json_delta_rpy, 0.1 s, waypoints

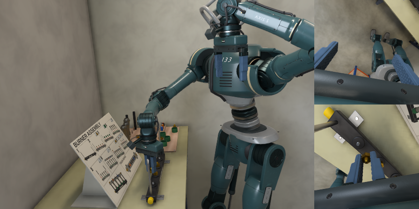R 489 37 86, 0 -1 -100, 49 -87 1, 16. L 290 308 475, 1 0 -100, 0 -100 0, 110. Base. Camera 842 1045 615, -36 -90 -24, -92 39 -8

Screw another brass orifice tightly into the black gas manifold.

{"right": {"position": {"x": 5.9, "y": 19.8, "z": -7.3}, "rotation": {"roll": 0.0, "pitch": -0.6, "yaw": 1.3}, "grip": 0.00}, "left": {"position": {"x": 0.2, "y": -0.2, "z": 0.1}, "rotation": {"roll": -0.3, "pitch": 0.3, "yaw": 0.0}}, "base": {"forward": -0.1, "left": 0.1, "turn_left": 0.0}}
